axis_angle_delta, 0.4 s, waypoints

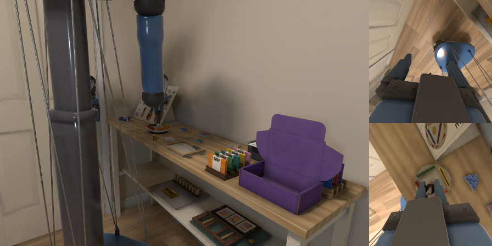R 519 -6 967, 34 28 -90, 64 -77 0, 23. L 343 360 922, 0 0 -100, -10 -99 0, 94. Base. Camera -772 -723 1253, 90 38 -23, 39 -92 2

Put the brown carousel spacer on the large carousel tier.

right position: 0.0 0.0 -0.2; gripper: 3.4
left position: 0.0 0.0 0.0
base: 0.0 0.0 0.0
